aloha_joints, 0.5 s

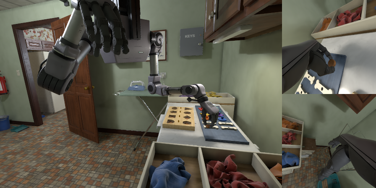R joints 36 42 127 48 -115 26, 487 -386 488, 0 0 -100, 100 0 0, 96, tips 15 -12 123, 26 105 124, 5 106 125, -16 106 122, -40 102 103. L joints -6 0 105 8 -62 -12, 445 249 75, 1 -1 -100, -98 18 -2, 14, tips 15 -25 125, 22 -63 126, 5 -44 67, -12 -41 60, -27 -39 54. Torso joints 792. Base. Camera 797 -548 460, -75 62 -22, 64 76 -5
[-0.113, 0.001, 1.837, 0.139, -1.075, -0.207, 0.14, 0.015, -0.025, 0.125, 0.022, -0.063, 0.126, 0.005, -0.044, 0.067, -0.012, -0.041, 0.060, -0.027, -0.039, 0.054, 0.625, 0.733, 2.212, 0.835, -2.012, 0.460, 1.00, 0.015, -0.012, 0.123, 0.026, 0.105, 0.124, 0.005, 0.106, 0.125, -0.016, 0.106, 0.122, -0.040, 0.102, 0.103, 0.792, 0.000, 0.000, 0.000]

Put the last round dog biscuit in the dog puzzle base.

[-0.481, -0.025, 2.025, -0.379, -0.986, 0.617, 0.00, 0.016, -0.031, 0.124, 0.022, -0.058, 0.125, 0.005, -0.044, 0.067, -0.011, -0.041, 0.060, -0.027, -0.039, 0.055, 0.625, 0.731, 2.213, 0.831, -2.013, 0.458, 1.00, 0.015, -0.012, 0.123, 0.026, 0.105, 0.124, 0.005, 0.106, 0.125, -0.016, 0.106, 0.122, -0.040, 0.102, 0.103, 0.792, 0.000, 0.000, 0.000]
